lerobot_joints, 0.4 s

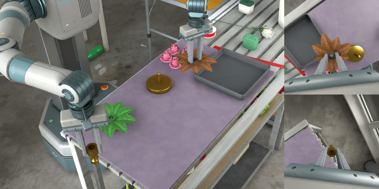R joints 102 36 -98 51 -82 95 -131, 765 -415 205, -1 0 -100, -56 -83 1, 35. L joints 94 40 -90 97 94 -92 41, 632 221 140, -1 0 -100, -28 -96 1, 32. Torso joints 541. Base. Camera 1451 -761 1086, -58 47 -67, 68 73 -7
{"right_j1.pos": 101.6, "right_j2.pos": 36.2, "right_j3.pos": -97.9, "right_j4.pos": 51.1, "right_j5.pos": -82.3, "right_j6.pos": 95.1, "right_j7.pos": -131.4, "right_grip.pos": 28, "left_j1.pos": 93.6, "left_j2.pos": 39.6, "left_j3.pos": -89.7, "left_j4.pos": 96.6, "left_j5.pos": 93.7, "left_j6.pos": -92.3, "left_j7.pos": 40.7, "left_grip.pos": 25, "t1.pos": 541.3, "forward.pos": 0.0, "left.pos": 0.0, "turn_left.pos": 0.0}

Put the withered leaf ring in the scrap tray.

{"right_j1.pos": 101.6, "right_j2.pos": 36.2, "right_j3.pos": -97.9, "right_j4.pos": 51.1, "right_j5.pos": -82.3, "right_j6.pos": 95.2, "right_j7.pos": -131.3, "right_grip.pos": 0, "left_j1.pos": 93.6, "left_j2.pos": 41.6, "left_j3.pos": -90.9, "left_j4.pos": 78.9, "left_j5.pos": 92.4, "left_j6.pos": -92.1, "left_j7.pos": 20.9, "left_grip.pos": 25, "t1.pos": 542.0, "forward.pos": -0.2, "left.pos": 0.1, "turn_left.pos": 0.0}
